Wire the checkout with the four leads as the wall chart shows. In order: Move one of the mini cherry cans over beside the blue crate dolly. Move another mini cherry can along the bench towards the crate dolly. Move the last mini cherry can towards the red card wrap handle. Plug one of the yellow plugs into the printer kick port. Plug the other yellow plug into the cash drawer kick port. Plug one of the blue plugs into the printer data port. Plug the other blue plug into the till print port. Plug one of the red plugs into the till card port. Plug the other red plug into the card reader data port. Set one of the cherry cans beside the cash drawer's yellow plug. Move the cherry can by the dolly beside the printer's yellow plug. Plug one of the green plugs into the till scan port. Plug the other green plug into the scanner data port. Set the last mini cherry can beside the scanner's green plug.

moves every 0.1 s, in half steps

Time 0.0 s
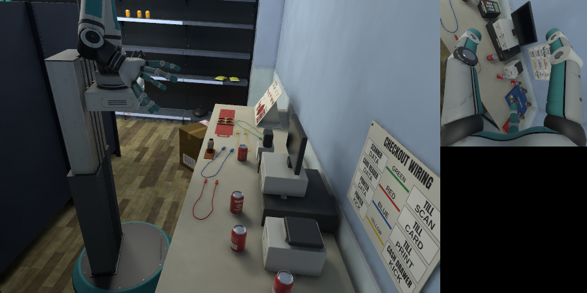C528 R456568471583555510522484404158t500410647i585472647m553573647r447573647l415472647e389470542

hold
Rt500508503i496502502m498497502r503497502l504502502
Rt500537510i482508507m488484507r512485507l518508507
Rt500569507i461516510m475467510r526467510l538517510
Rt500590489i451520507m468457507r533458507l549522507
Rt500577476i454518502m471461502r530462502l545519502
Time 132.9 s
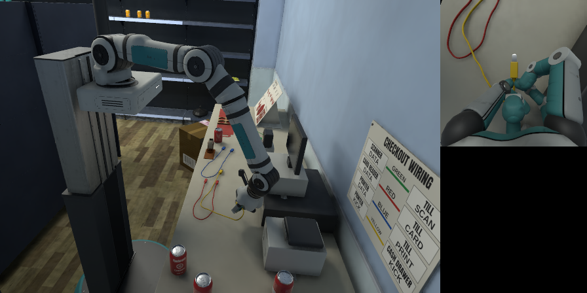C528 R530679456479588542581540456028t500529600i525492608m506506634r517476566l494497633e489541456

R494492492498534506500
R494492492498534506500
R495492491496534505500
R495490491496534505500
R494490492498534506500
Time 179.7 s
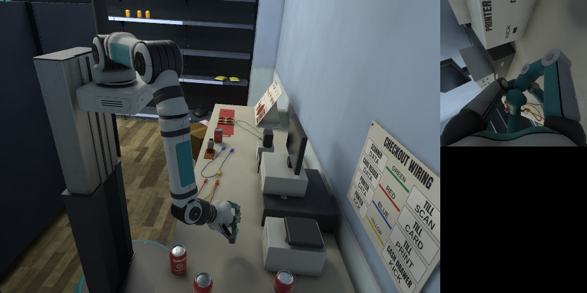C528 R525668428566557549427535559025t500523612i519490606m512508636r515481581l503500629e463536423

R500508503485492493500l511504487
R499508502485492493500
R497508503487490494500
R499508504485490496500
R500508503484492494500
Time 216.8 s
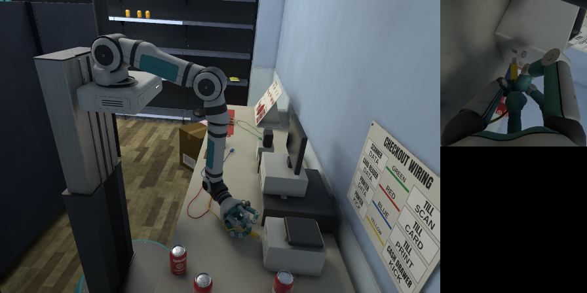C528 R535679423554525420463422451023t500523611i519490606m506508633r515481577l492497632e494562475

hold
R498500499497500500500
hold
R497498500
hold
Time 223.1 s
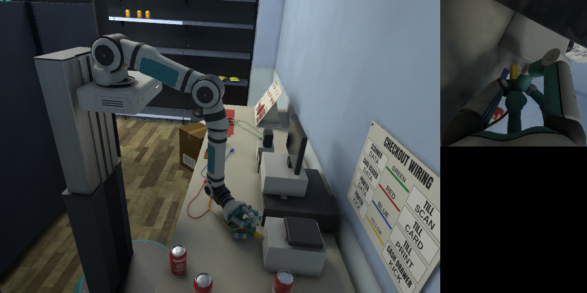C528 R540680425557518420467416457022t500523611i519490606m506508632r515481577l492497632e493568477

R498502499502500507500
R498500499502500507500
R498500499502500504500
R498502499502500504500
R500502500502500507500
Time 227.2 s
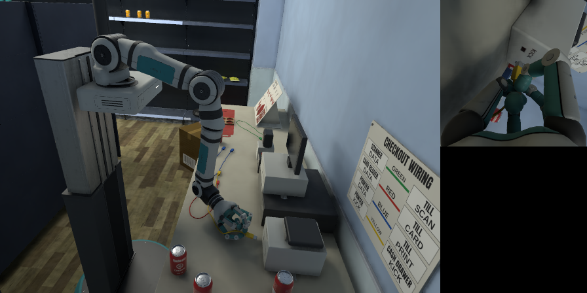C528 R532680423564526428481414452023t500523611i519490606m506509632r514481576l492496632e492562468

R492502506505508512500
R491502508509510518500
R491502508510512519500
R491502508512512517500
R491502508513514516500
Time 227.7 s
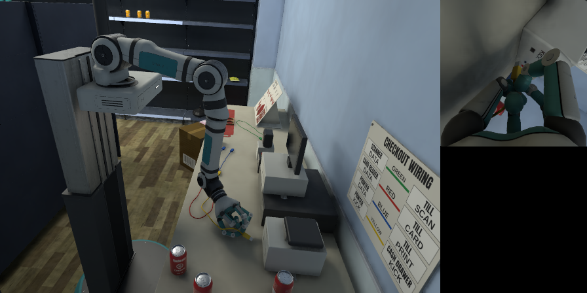C528 R529682425552542425489416446023t500523612i519490606m507509632r514481576l492497632e495555472

R491502508513514516500
R489502507513514513500
R491504505514512511500
R493506505512510510500
R495512503
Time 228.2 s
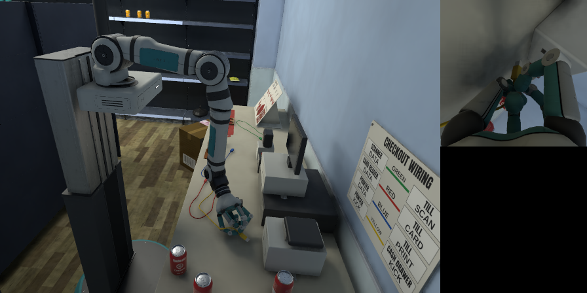C528 R527684427538555426492422438023t500523611i519490606m507509632r514481576l492497632e496548475

R496518502503504503500
R497514500
R498504499500500500500
Rm501499500
hold
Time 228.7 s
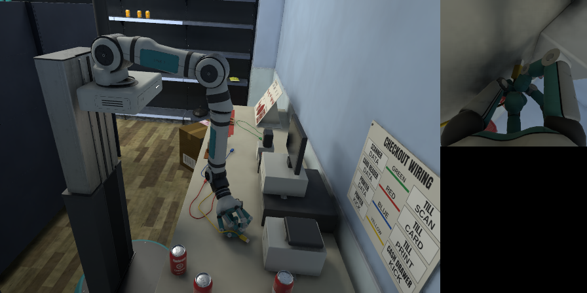C528 R527686427537556426492422438023t500523611i519490606m507508632r514481577l492497632e496550475

Rr500500502
hold
R498500499r500500502
Rr500500502
R498500496
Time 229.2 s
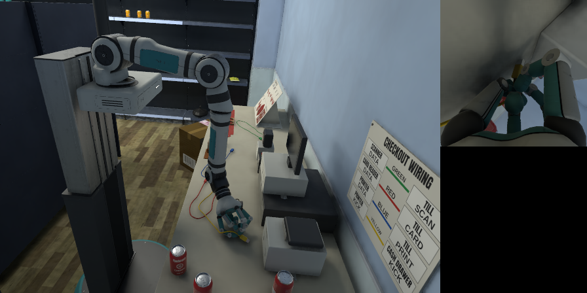C528 R527686427537556426492422438023t500524611i519490606m507508632r515481576l492497632e496550475

R498498493
R498498493
R498498493
R498498493r500500502
R497498495
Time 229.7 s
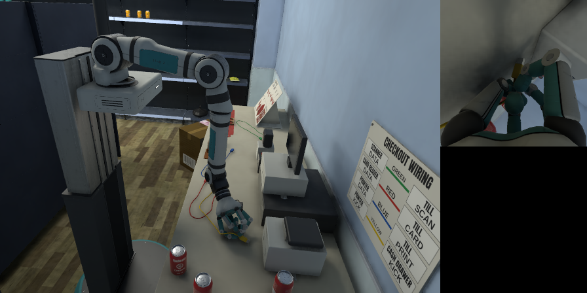C528 R527686425537556426492422438023t500524610i519490606m508508632r515481576l492497632e495550474

R498498496
R498500496
hold
hold
Rr500500502
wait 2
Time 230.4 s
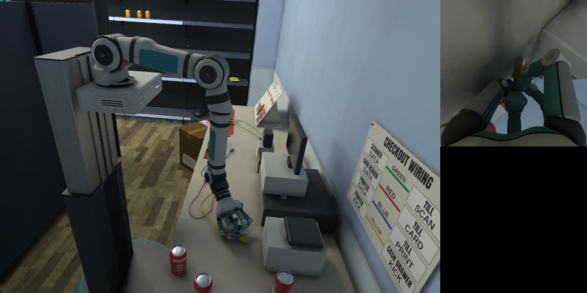C528 R527687425537556426492422438024t500524610i519490606m508508632r515481575l492497632e495550473

R500496500499498502500
R501494498497496503500
R503492497496494505500
R503492497495492506500r500500502
R504492498495492506500
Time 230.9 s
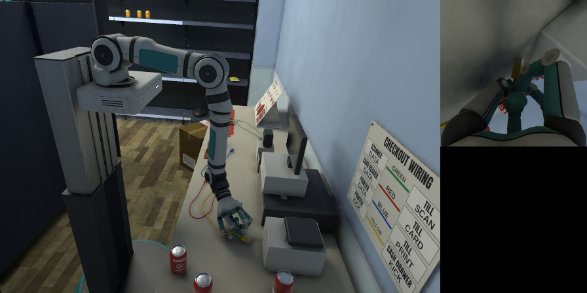C528 R528685424539555426499420440024t500524610i519490606m508508632r515481575l492497632e495550473

R504492498495494506500
R504492498495494506500
R504492498495492506500
R504494498495492506500
R504496498495494503500
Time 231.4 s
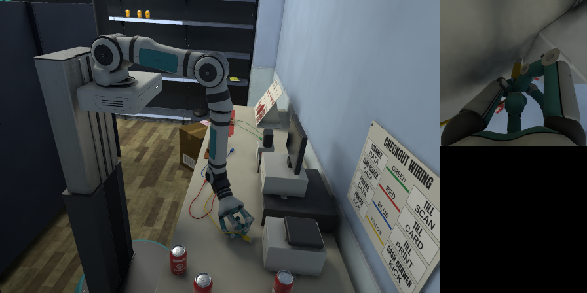C528 R530684424540553426507417444024t500524610i519490606m508508632r515480575l492497632e495549473

R504498498496496502500r500500502
R501498498497498503500
R501498498499498502500
R501500498
hold
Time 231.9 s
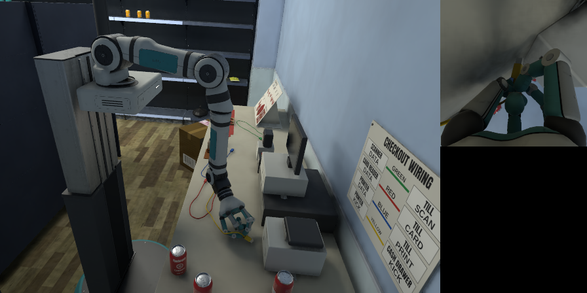C528 R531684424541553426509416446024t500524610i519490606m508508632r515480574l492497632e495549473

R498502499
Rr500500502
hold
hold
R502494501501500493500
R504492501499502486500
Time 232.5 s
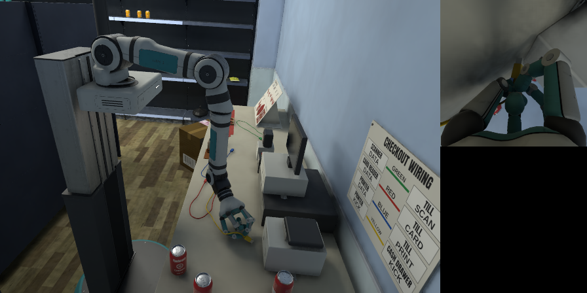C528 R531684424542552426507416446024t500524610i519490606m508508632r515480574l492497632e495550473

R504490501498502483500
R503490503500500482500
R503492503500500482500
R503492500500502482500
R504492501498502483500
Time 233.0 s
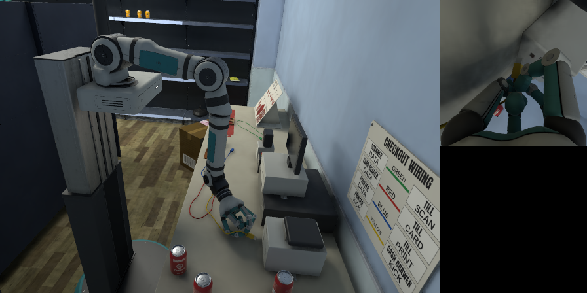C528 R533682424549544425493416446024t500524610i519490606m508508632r515480575l492497632e495553473

R504492501498500483500
R504492501499500486500
R504492501500500487500r500500502
R504492501500500487500
R504492501500500487500
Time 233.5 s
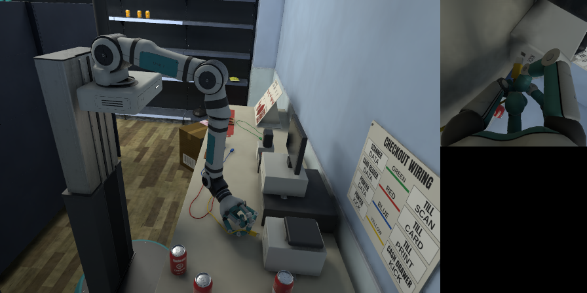C528 R535680425554537424481417447024t500524610i519490606m508508632r516480575l492497632e495555474

R504494501500500487500
R504494501499500489500
R504492501499500489500
R504494501500502490500
hold
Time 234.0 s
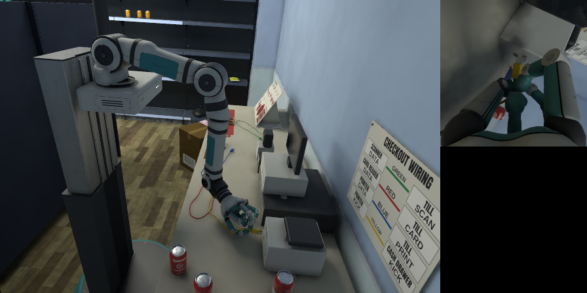C528 R536678425557531424472420447024t500524610i519490606m508508632r516480575l492497632e495557474

R498498499500500497500
hold
hold
hold
R503500500
R506500499
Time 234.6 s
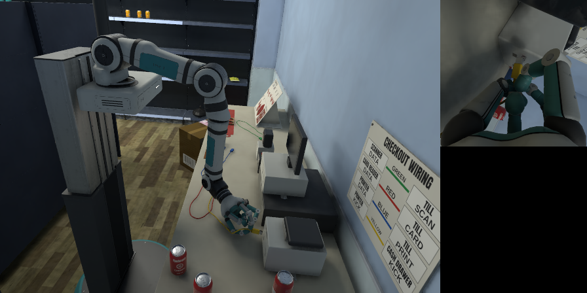C528 R537678425557530424471420447024t500524609i519490606m508508632r516480575l492497632e495558474

R506500499
R504500501
R503500500l501500500
R503498500
hold
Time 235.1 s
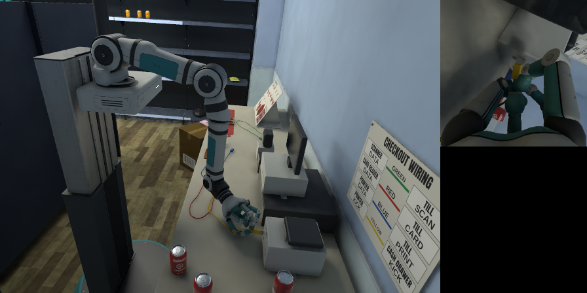C528 R538679425557530424472420447024t500524610i519490606m507508632r516480574l492497632e495558475

hold
hold
Rr499500504
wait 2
Rm498499500l502501500
Rr499500504
hold
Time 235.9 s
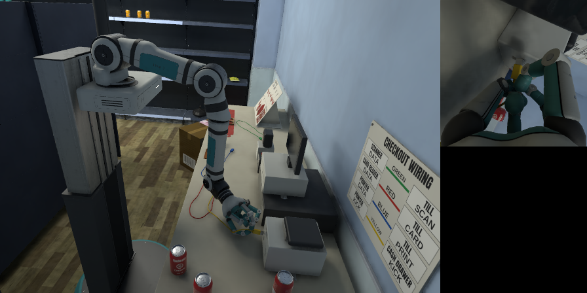C528 R538679425557530424472420447024t500524610i519490606m506509632r515480575l492498633e495558475

Rm499498500l503500499
hold
hold
hold
hold
hold
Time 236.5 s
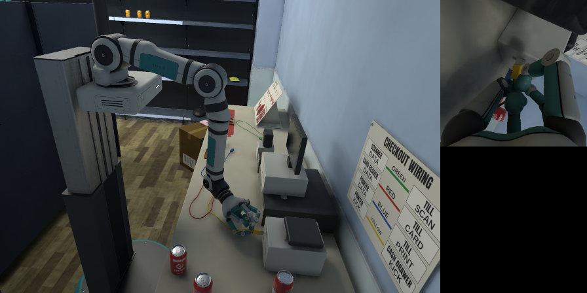C528 R538679425557530424472420447023t500524610i519490606m505508633r515480575l492498634e495558475

R487486500r499500507
R474478500504498498500
R474480500513498497500
R484486500521500497500m498499499r499500508l502501499
R491492498528500494500
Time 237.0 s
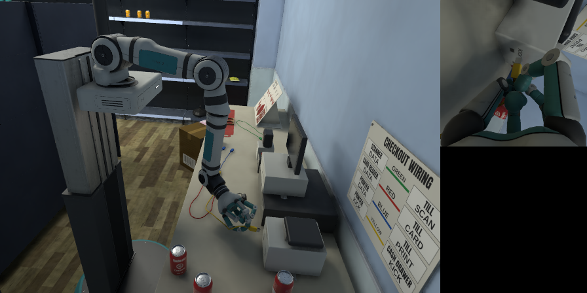C528 R534675426559537428470427438023t500523611i519490606m506508633r515479577l493497634e495551472

R496492499530498491500r499501508
R496492499532500493500
R496492499532502493500
R494494498532502493500
R494494498534502494500
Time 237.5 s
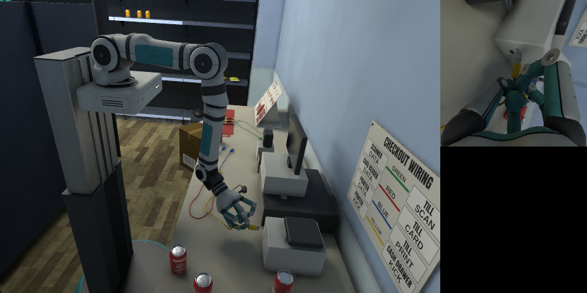C528 R533674426561553441465451420023t500523611i519490606m506508633r515480577l493497634e493540464

R497492497534502494500
R496492499534504494500
R494494501532504495500
R496492499532506495500
R497492497534506497500
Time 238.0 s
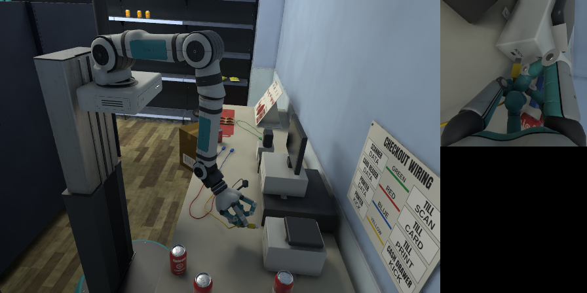C528 R533673426562564455460476411023t500523612i519490606m506508633r515480577l493497634e489531457

R497492497531506500500
R497496497525506510500
R498500499516506521500
R501502498507506529500
R504504498503506531500
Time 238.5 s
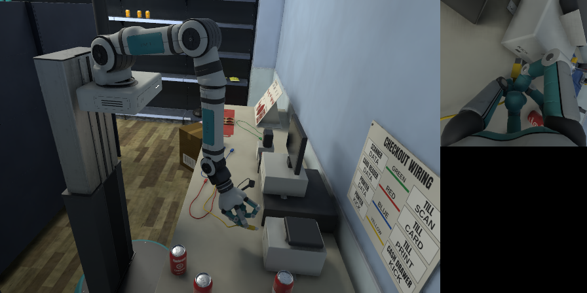C528 R532674426547581465456487411023t500523612i519490606m506508633r515480577l493497634e487523455

R501506498507508532500
R501506498513508529500
R503506497519508524500
R501506496524510518500
R501504496525508510500
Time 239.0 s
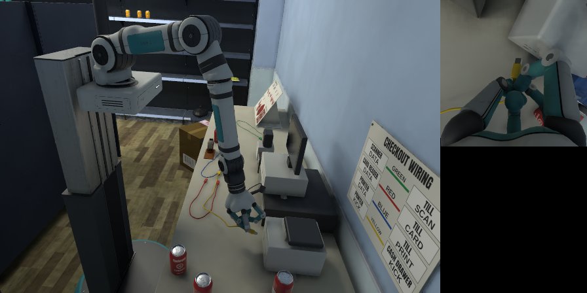C528 R532676425527593474453489412023t500523612i519490606m506508633r515480578l492497634e486521456

R498504496521506507500
R497504497519506502500
R498504499524508499500
R498506496531510497500
R497508495534510494500
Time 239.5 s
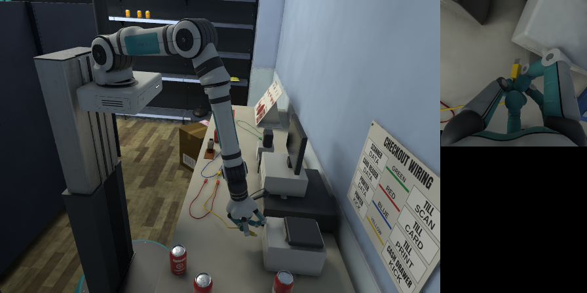C528 R533678425525597497446511417023t500523612i519490606m506508633r515480578l493497634e483523449

R497506495533508488500
R498506496531508484500
R498506496528510482500
R497506497527510480500
R497506497523510478500
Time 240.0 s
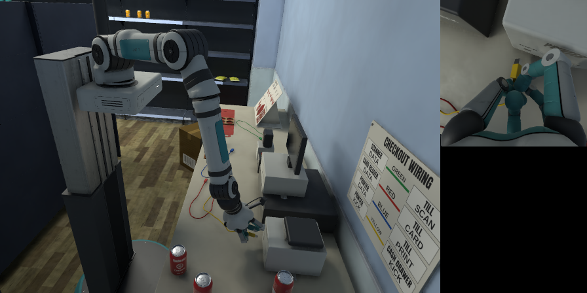C528 R533680425538591518443538427023t500523611i519490606m506508633r515480578l493497634e478529439

R497506497522510477500
R497506497520510475500
R496506499517510473500
R497506497516512471500
R496506499512512473500
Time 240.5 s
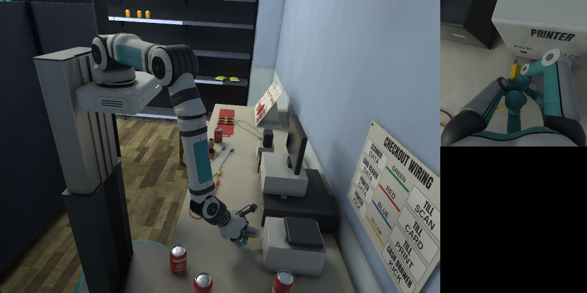C528 R533682424562573528450565443023t500523611i519490606m506508633r515480578l493497634e472539431

R497506500509512476500
R497504500507510479500
R499502502504506485500
R497500503501504493500
hold
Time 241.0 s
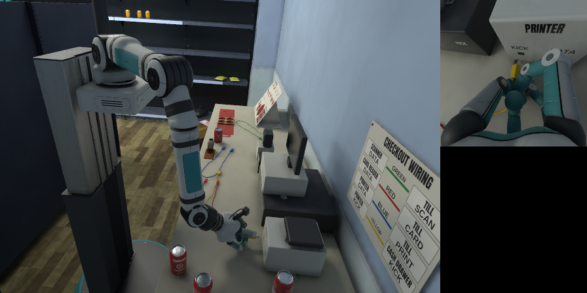C528 R534683424573563526455573449023t500523612i519490606m506508633r515480578l493497634e469545428

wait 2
R497498500
Rr499501509
Rl502501499
hold
Rm498499500
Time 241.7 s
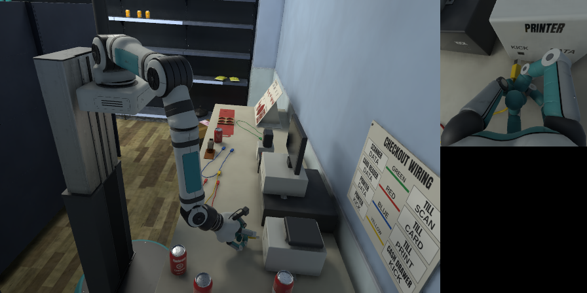C528 R534683424573563526455573449023t500523612i519490606m506508633r516480579l493497634e469545428

Rr498501509
Rl502501500
R499498502
hold
hold
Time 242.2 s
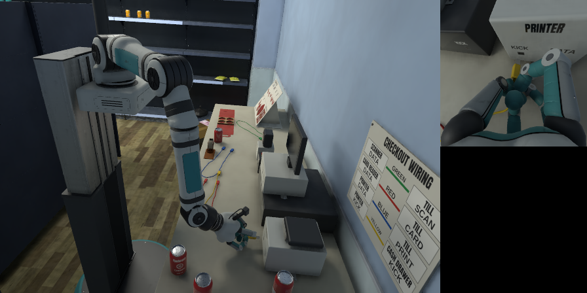C528 R534683424573563526455573449022t500523613i519490606m506508634r515480579l493497635e469545428

R497498503
R499498504
hold
hold
hold
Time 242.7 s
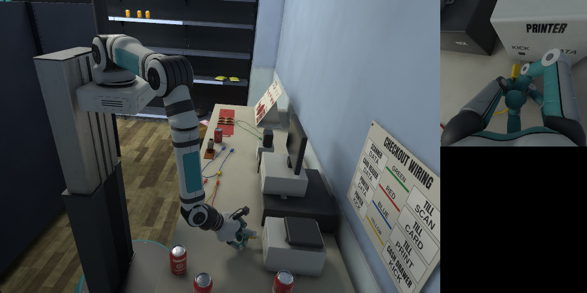C528 R534683424573563526455573449022t500522613i519490606m506508634r515480579l493497635e469545428

Rm497496500l506503497
Rl507503495
Rm497496499r498501509
hold
hold
Rm496497497
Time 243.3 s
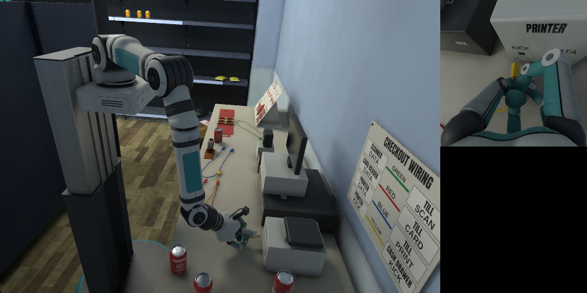C528 R534683424573563526455573449021t500522612i519490606m506507636r515480580l494497636e469545428

Rr498501509
hold
hold
R497500503497502500500
R495502503494506501500
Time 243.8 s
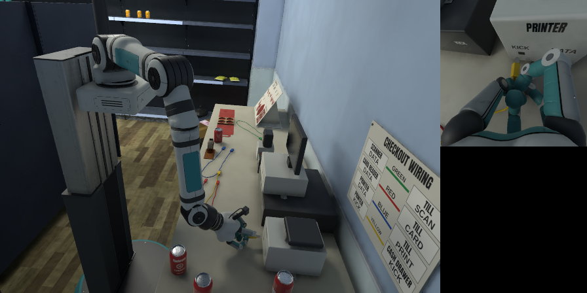C528 R534683424573563525455573448022t500523612i519490606m506507636r515480580l494497636e469545428

R495502503492506501500
R496502505492506501500
R496504505492506501500
R496504505492506501500
R496504505490506502500
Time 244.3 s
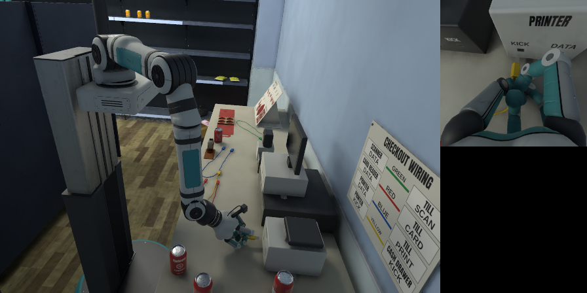C528 R533684424574565516451569446021t500523612i519490606m506507636r515480581l494497636e471544430

R495504503490506502500
R495504503490506502500
R496504505492506504500
R497502503491504505500
R495504503489504504500
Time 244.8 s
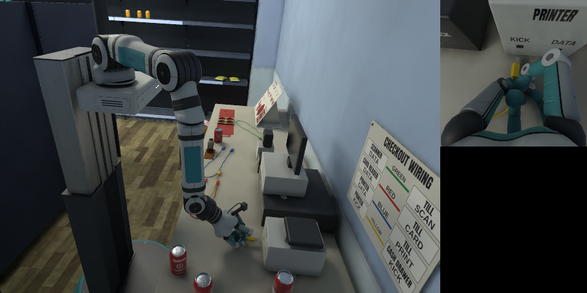C528 R532686425572569506446561442021t500522612i519490606m506507636r515480581l494497636e474542433

R495506503490504502500
R496506505492504504500
R497510503
R499514502
R497510500
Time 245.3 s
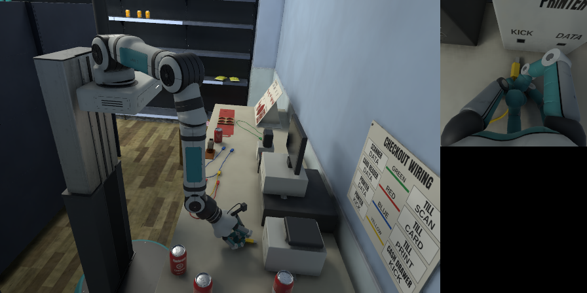C528 R532689425571571501444557441021t500523612i519490606m506507636r515480580l494497636e476544435

hold
hold
hold
Rm497496500l503502500
Rr498501509l504502500
Rm496496500l504503500
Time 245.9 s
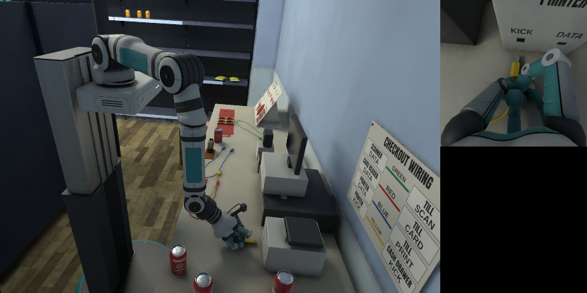C528 R531689425571571501444557441021t500522612i519490606m505506637r515480581l494497637e476544435

Rm496497500l504503500
Rl504504500
Rm496498500l503505500
hold
Rm502503502l495499503
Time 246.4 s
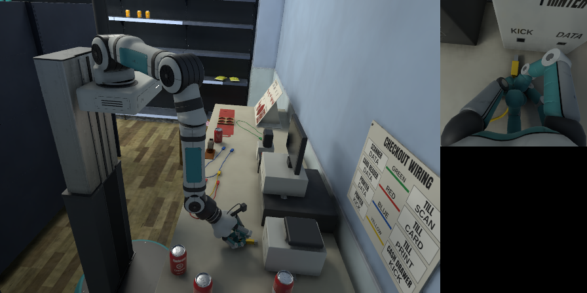C528 R531689425571571501444557441020t500523612i519490606m504506641r515480580l494498641e476544435

Rm504505502l492497504
Rm505505502l493497503
Rm501501501l497499502
R499498502m497496500l504502500
Rm497496500
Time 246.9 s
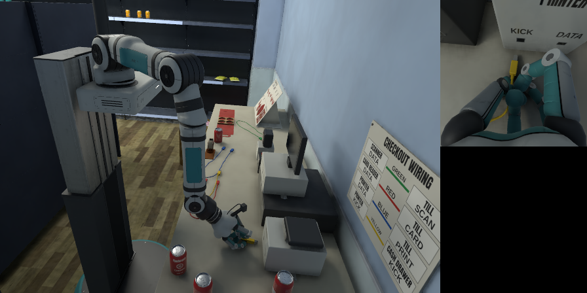C528 R531689425571571501444557441023t500523612i519490606m507509643r515480581l489495644e476544435

Rl504503500
Rm499499500l504502499
Rl504502499
Rl504503498
Rm496497499l506503498
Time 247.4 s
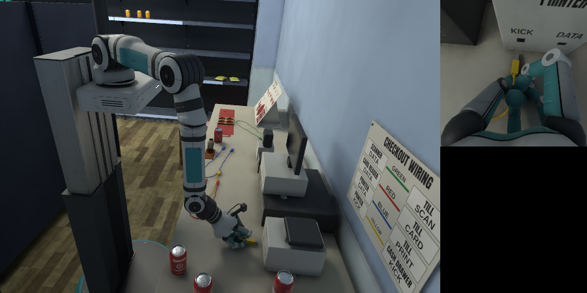C528 R532689425571571501444557441022t500522612i519490606m507507644r515480581l493497645e476544435

Rm495498499l506504498
Rm494498499l506504497
Rm493499499l508506495
Rm492500499l509506494
Rm492500499l509507494
